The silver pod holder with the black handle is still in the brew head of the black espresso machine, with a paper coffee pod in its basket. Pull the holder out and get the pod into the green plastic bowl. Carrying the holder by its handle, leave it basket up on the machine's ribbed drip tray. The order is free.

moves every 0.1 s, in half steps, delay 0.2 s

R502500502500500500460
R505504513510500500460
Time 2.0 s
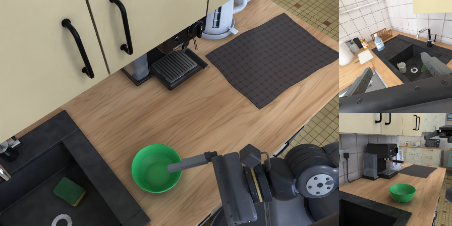C559 R500626279406529486484496599110e633577298

R508510535529498500460
R513518559547498498500
R515526579560496495500
R517530588568496491500
R518530592571496487500
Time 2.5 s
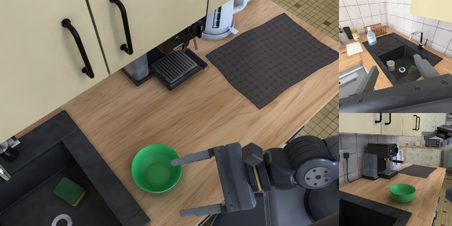C559 R502629288406533492482471594076e635577297

R521530598572494484500
R523530597570494481500
R524530599567494477500
R524530599566492473500
R524530601565492470500
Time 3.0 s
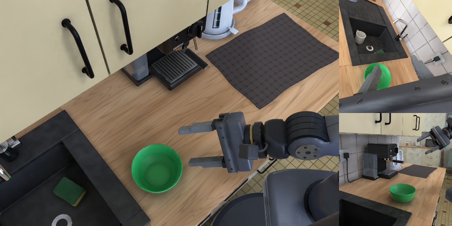C559 R507637313411544512469422555068e636578293

R524530603564492466500
R527530605561490462500
R527530605559488459500
R527530605556486457500
R527530605553486454500
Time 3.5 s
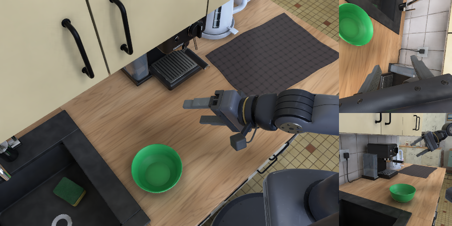C559 R512646339424556534441419500068e629576290

R529532604551486450500
R529534606548484449500
R525534607544482447500
R526536611541480442500
R522540610536480441500
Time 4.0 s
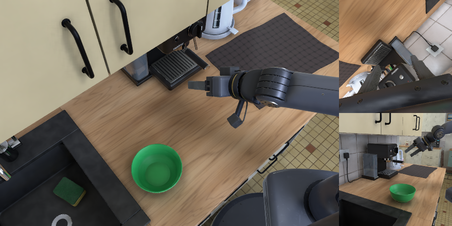C559 R519655368445564553417463458068e615575295

R518546611533480444500
R510544594526482451500
R502538567517488466500
R498524537508494482500
R499510513503498493500
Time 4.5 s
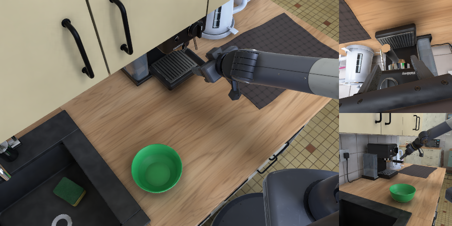C559 R523667395467569565423520439068e597578311

R500500502502498498500
hold
hold
hold
hold
hold
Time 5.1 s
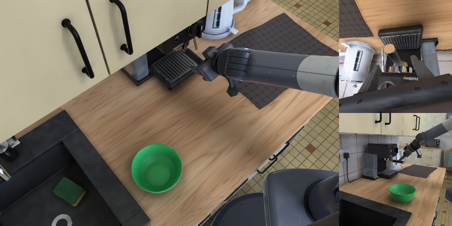C559 R522669399470569566426526438068e593580315

R503498497
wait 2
R502500502500500502484
R501510512505500505500
R497522523510496506500
R491528533510494508500
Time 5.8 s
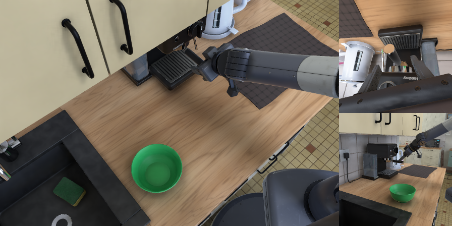C559 R522669398469569566426526438066e593580315

R488532537510494510500
R485530534508496508500
R488524527
R492512518
hold
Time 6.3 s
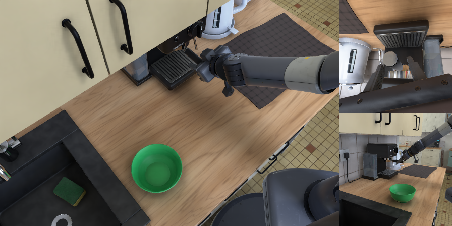C559 R519677407462561570426526437052e587584323

hold
hold
hold
R502498500500500500460
R502498500500500500460
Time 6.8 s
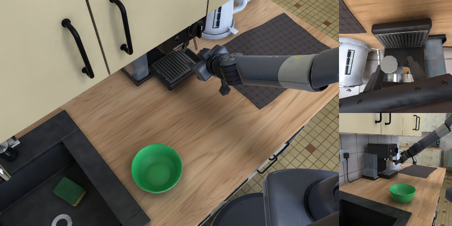C559 R518678409462560570426525438052e585585325

R502500500500500500460
R502500498500500500462
hold
hold
R502498498502502500500
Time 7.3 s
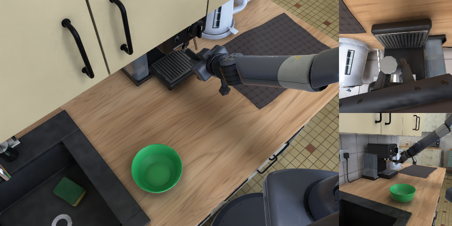C559 R518679409462561570426525437023e585585325

R494498493502512500500
R487498488500522500500
R483498487500530500500
R481500486500534502500
R478500484500536502500
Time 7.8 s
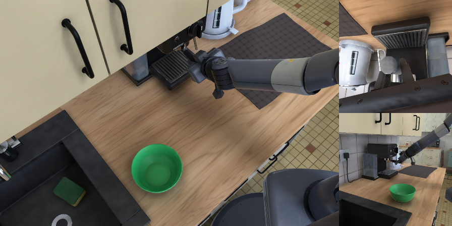C559 R515679407473560575418526450023e580587324

R477500487500536500500
R475500489500536500500
R476500491500536500500
R474500493500536500500
R476500495500534500500
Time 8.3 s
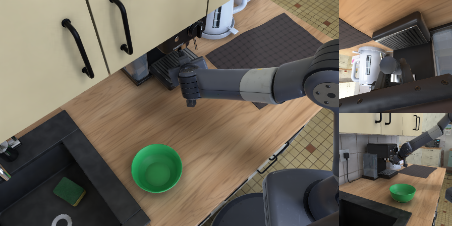C559 R509679404498560580406526478023e570591323

R479500498500530500500
R485502499500522500500
R494510499502512502500
R499520496
R503530487
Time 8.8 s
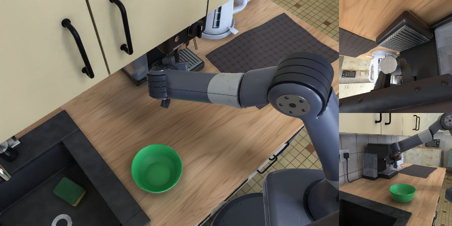C559 R503680403519561577404526504023e558601325

R506528472500496500500
R514514440500490500500
R522498411502484500500
R527492396502476500500
R530494401500470500500
